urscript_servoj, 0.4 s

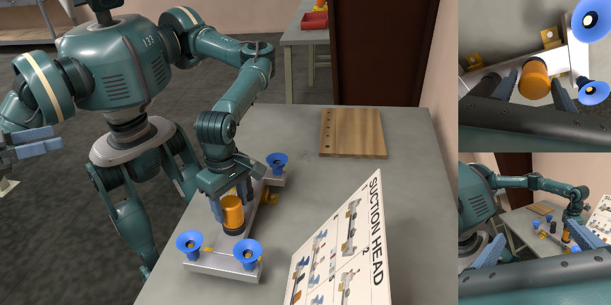R joints 2 50 37 120 -42 91 -53, 303 -274 1187, 11 98 -18, 98 -7 20, 110. L joints 87 3 -90 66 -93 89 66, 512 -34 962, 0 1 -100, 4 -100 -1, 59. Torso joints 419. Base. Camera 984 -350 1500, -67 48 -57, 64 75 -13
servoj([0.0350, 0.8800, 0.6475, 2.0916, -0.7360, 1.5815, -0.9174]) # right
rq_move(0) # right
servoj([1.5157, 0.0445, -1.5682, 1.1535, -1.6306, 1.5581, 1.1499]) # left
rq_move(117) # left
set_torso([0.419])
set_base([0.000, 0.000, 0.0000])

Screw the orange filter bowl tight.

servoj([0.0340, 0.8789, 0.6473, 2.0918, -0.7369, 1.5818, -0.9183]) # right
servoj([1.4948, 0.0424, -1.5356, 1.1515, -1.6588, 1.5807, 2.0413]) # left
set_base([0.000, 0.000, 0.0001])
